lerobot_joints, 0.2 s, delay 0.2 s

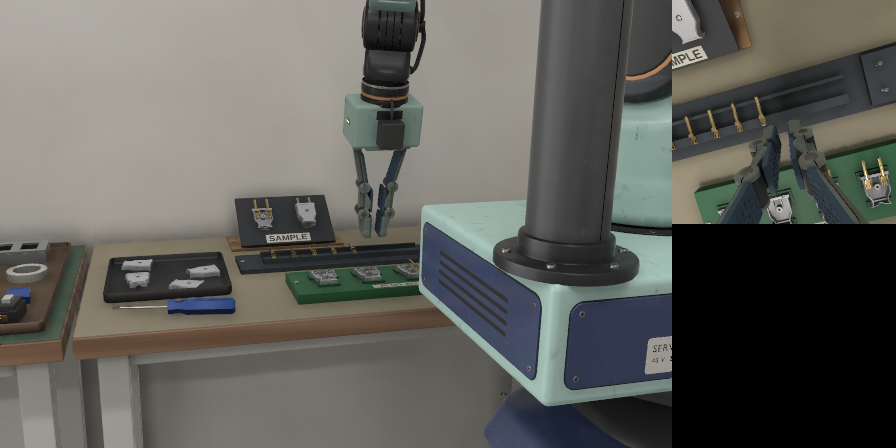R joints -33 35 -28 117 34 23 -18, 510 77 917, 20 0 -98, -2 -100 0, 11. Torso joints 408. Base. Camera -486 393 1179, 94 -24 -25, -25 -97 1
{"j1.pos": -33.4, "j2.pos": 34.8, "j3.pos": -27.7, "j4.pos": 116.9, "j5.pos": 33.9, "j6.pos": 23.4, "j7.pos": -17.5, "grip.pos": 8, "t1.pos": 408.0, "forward.pos": 0.0, "left.pos": 0.0, "turn_left.pos": 0.0}

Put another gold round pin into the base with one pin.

{"j1.pos": -34.2, "j2.pos": 40.4, "j3.pos": -27.8, "j4.pos": 108.5, "j5.pos": 34.0, "j6.pos": 26.0, "j7.pos": -14.2, "grip.pos": 8, "t1.pos": 408.9, "forward.pos": 0.0, "left.pos": 0.0, "turn_left.pos": 0.0}
